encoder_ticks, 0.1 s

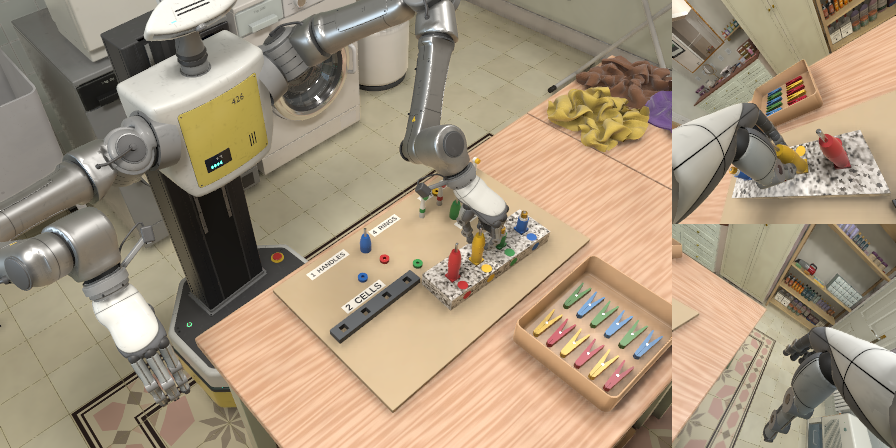R joints 47 96 -19 100 -95 82 -148, 553 -454 249, 0 0 -100, 98 -17 0, 104, tips 9 -10 133, 25 112 135, 7 113 135, -11 113 131. L joints 117 55 -125 111 66 -50 103, 708 186 109, -1 1 -100, -98 -22 0, 10, tips 16 -32 134, 17 -70 135, 7 -47 69, -11 -45 61. Torso joints 619. Base. Camera 1128 -572 1076, -51 45 -73, 70 71 -6
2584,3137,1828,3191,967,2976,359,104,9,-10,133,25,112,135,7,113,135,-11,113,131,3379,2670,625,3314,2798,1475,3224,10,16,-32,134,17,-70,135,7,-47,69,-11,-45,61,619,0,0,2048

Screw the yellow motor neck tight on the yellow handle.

2582,3137,1828,3190,967,2975,358,104,9,-10,133,25,112,135,7,113,135,-11,113,131,3344,2739,648,3302,2809,1660,2901,0,17,-44,131,18,-58,131,7,-48,67,-12,-47,60,619,0,0,2048
